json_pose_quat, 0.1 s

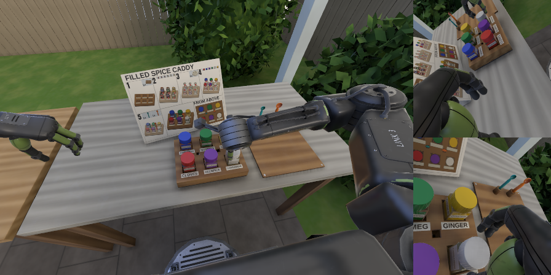R 408 -173 108, 0 -1 -100, 79 -61 1, 61, tips 12 8 124, 24 84 125, 6 85 125, -10 42 59, -22 40 54. L 412 333 212, -1 0 -100, -17 99 0, 61, tips 15 -9 125, 24 -85 126, 6 -85 126, -10 -40 66, -21 -39 60. Base. Head -11 50. Camera 98 -13 571, 63 -12 -77, -19 -98 0
{"right": {"position": [0.408, -0.173, 0.108], "rotation": [0.005, 0.897, 0.442, -0.003], "gripper": 0.061, "thumb": [0.012, 0.008, 0.124], "index": [0.024, 0.084, 0.125], "middle": [0.006, 0.085, 0.125], "ring": [-0.010, 0.042, 0.059], "little": [-0.022, 0.040, 0.054]}, "left": {"position": [0.412, 0.333, 0.212], "rotation": [0.004, 0.085, -0.996, 0.000], "gripper": 0.061, "thumb": [0.015, -0.009, 0.125], "index": [0.024, -0.085, 0.126], "middle": [0.006, -0.085, 0.126], "ring": [-0.010, -0.040, 0.066], "little": [-0.021, -0.039, 0.060]}, "base": [0.000, 0.000, 0.000], "head": [-0.190, 0.873]}

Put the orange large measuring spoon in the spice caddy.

{"right": {"position": [0.409, -0.179, 0.122], "rotation": [0.005, 0.892, 0.451, -0.003], "gripper": 0.062, "thumb": [0.014, 0.009, 0.124], "index": [0.024, 0.085, 0.125], "middle": [0.006, 0.086, 0.125], "ring": [-0.009, 0.039, 0.063], "little": [-0.022, 0.040, 0.057]}, "left": {"position": [0.412, 0.333, 0.211], "thumb": [0.015, -0.008, 0.125], "middle": [0.006, -0.086, 0.125], "ring": [-0.010, -0.041, 0.065]}, "head": [-0.187, 0.873]}
